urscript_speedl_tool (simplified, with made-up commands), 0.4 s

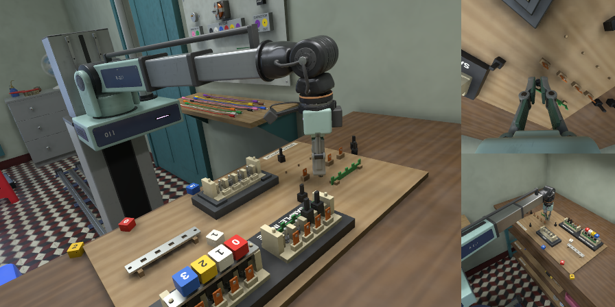R 146 300 584, 0 100 0, 22 0 98, 9. Base. Camera 352, -6 38 92, 99 15 0

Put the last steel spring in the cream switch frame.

speedl(in_tool([0.189, -0.061, -0.066, 0.00, -0.01, -0.83]), a=5)
rq_move(235)
set_base([0.000, 0.000, 0.000])
